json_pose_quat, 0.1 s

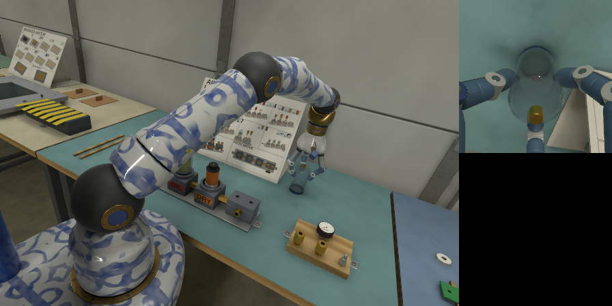R 613 -227 76, 0 1 -100, 26 97 1, 45, tips 0 -30 146, 27 15 146, -26 15 146. Base. Camera -152 -301 510, 80 36 -48, 47 -87 13
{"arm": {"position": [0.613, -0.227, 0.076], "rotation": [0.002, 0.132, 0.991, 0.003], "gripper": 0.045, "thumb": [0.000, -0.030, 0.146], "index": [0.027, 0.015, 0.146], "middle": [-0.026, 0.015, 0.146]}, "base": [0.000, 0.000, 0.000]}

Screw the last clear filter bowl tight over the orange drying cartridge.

{"arm": {"rotation": [0.002, 0.133, 0.991, 0.003], "gripper": 0.030, "thumb": [0.000, -0.012, 0.139], "index": [0.004, 0.003, 0.135], "middle": [-0.004, 0.002, 0.135]}}
